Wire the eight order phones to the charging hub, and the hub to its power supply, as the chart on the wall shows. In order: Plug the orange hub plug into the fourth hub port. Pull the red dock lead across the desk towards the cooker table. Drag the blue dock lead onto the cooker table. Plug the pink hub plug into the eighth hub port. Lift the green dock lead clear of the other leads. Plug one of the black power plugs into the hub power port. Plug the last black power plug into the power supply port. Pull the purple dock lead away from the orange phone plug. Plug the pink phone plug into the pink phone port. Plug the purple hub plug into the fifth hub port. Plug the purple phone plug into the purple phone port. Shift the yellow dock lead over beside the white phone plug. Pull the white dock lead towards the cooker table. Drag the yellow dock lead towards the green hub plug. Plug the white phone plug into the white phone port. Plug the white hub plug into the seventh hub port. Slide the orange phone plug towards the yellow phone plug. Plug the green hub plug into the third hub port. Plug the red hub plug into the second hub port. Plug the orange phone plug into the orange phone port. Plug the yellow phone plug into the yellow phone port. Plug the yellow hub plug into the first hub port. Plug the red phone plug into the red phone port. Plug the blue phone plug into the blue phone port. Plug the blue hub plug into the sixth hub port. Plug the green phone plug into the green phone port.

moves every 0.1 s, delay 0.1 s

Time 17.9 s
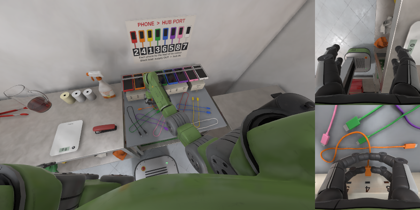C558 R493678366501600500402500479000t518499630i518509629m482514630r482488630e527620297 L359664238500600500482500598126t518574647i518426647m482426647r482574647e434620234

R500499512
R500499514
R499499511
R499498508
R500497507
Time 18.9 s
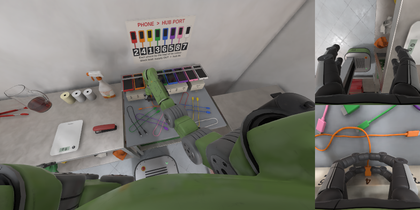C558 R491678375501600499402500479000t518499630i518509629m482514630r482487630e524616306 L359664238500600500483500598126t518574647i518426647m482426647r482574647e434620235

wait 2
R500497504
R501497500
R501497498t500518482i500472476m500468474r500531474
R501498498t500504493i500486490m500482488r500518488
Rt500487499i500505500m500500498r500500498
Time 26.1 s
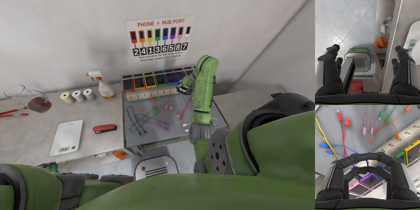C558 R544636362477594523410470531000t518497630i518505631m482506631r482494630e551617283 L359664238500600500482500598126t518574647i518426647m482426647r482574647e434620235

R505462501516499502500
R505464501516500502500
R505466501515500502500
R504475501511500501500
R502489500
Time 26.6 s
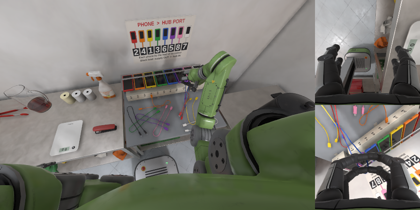C558 R546616364474582550411460519000t518497630i518505631m482506631r482494630e553620281 L359664238500600500483500598126t518574647i518426647m482426647r482574647e434620235

R501498500501500500500
Re496486483
hold
hold
hold
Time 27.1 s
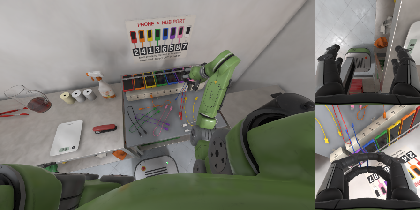C558 R546613365473580553411459517000t518497630i518505631m482506631r482494630e553621282 L359664238500600500483500598126t518574647i518426647m482426647r482574647e434620234

hold
hold
hold
hold
hold
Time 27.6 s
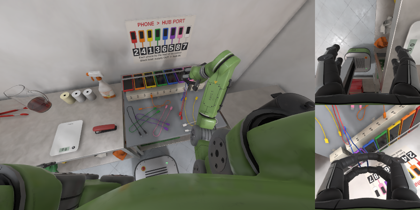C558 R546613365473580553411459517000t518497630i518505631m482506631r482494630e553621282 L359664238500600500483500598126t518574647i518426647m482426647r482574647e434620235

hold
hold
hold
hold
hold
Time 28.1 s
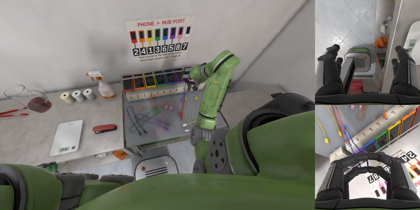C558 R546613365473580553411459517000t518497630i518505631m482506631r482494630e553621282 L359664238500600500483500598126t518574647i518426647m482426647r482574647e434620235

hold
hold
hold
hold
hold
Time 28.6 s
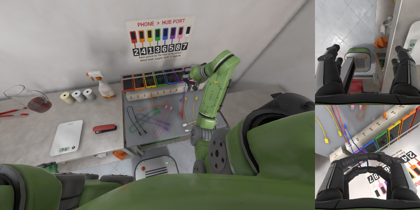C558 R546613365473580553411459517000t518497630i518505631m482506631r482494630e553621282 L359664238500600500482500598126t518574647i518426647m482426647r482574647e434620235

hold
hold
hold
hold
hold
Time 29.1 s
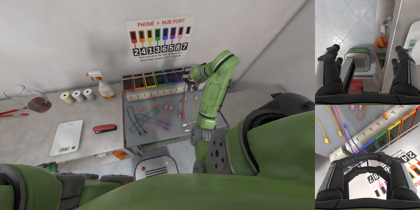C558 R546613365473580553411459517000t518497630i518505631m482506631r482494630e553621282 L359664238500600500482500598126t518574647i518426647m482426647r482574647e434620235

hold
hold
hold
hold
hold
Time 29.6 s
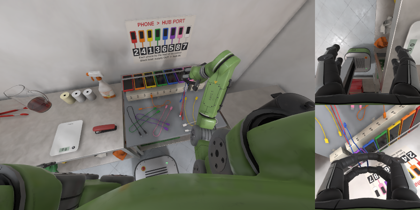C558 R546613365473580553411459517000t518497630i518505631m482506631r482494630e553621282 L359664238500600500483500598126t518574647i518426647m482426647r482574647e434620235

hold
hold
hold
hold
hold
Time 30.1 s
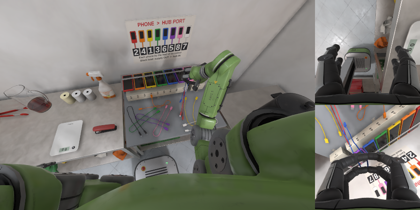C558 R546613365473580553411459517000t518497630i518505631m482506631r482494630e553621282 L359664238500600500483500598126t518574647i518426647m482426647r482574647e434620235

hold
hold
hold
hold
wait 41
R498498500499514509500
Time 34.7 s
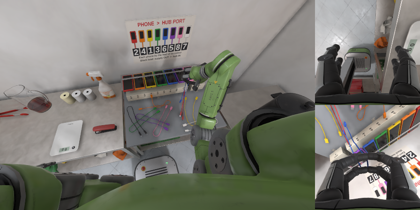C558 R546613365473580553411459517000t518497630i518505631m482506631r482494630e553621282 L359664238500600500482500598126t518574647i518426647m482426647r482574647e434620235

R496497500498528517500
R494497500498533520500
R494498501498533520500
R494497501497533520500
R494497501497533520500
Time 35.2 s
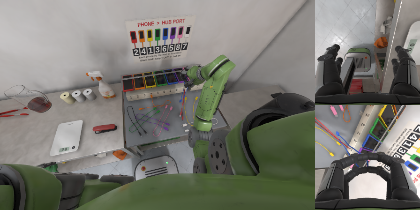C558 R544612366479575562441439553000t518497630i518505631m482506631r482494630e552627282 L359664238500600500483500598126t518574647i518426647m482426647r482574647e434620235

R494496501498533520500
R494497501498531519500
R496498500499520512500
R499499499499507505500
R501499499
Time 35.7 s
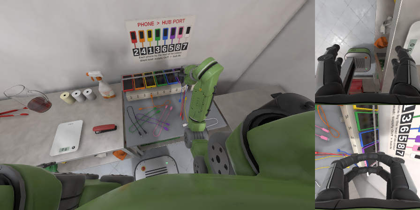C558 R541611367490573568498432573000t518497630i518505631m482506631r482494630e548629282 L359664238500600500482500598126t518574647i518426647m482426647r482574647e434620235

hold
hold
hold
hold
hold
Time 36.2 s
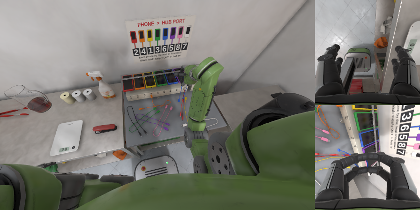C558 R541611367490573567499432574000t518497630i518505631m482506631r482494630e548629283 L359664238500600500482500598126t518574647i518426647m482426647r482574647e434620235

hold
hold
hold
hold
hold
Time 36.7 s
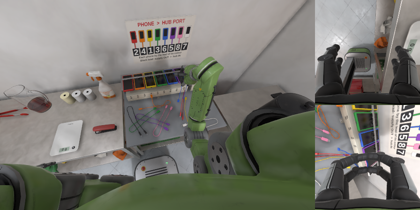C558 R541611367490573567499432574000t518497630i518505631m482506631r482494630e548629283 L359664238500600500482500598126t518574647i518426647m482426647r482574647e434620235

hold
hold
hold
hold
hold
